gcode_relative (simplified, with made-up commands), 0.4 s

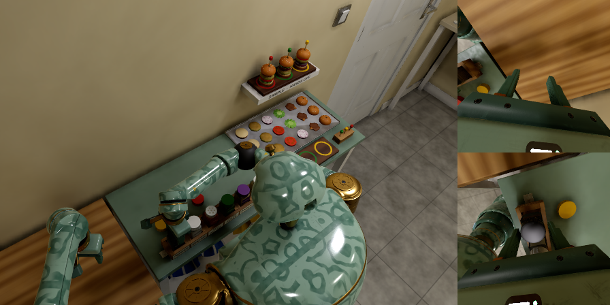R 341 144 97, 1 0 -100, 100 -1 1, 56. L 396 399 156, 0 0 -100, 60 80 0, 56. Base. Camera -86 384 1144, 44 -44 -78, -62 -78 9

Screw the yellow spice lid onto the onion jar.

T1 G91 G1 X-0.1 Y0.0 Z19.2 A0.0 B0.0 C0.7 S55.8
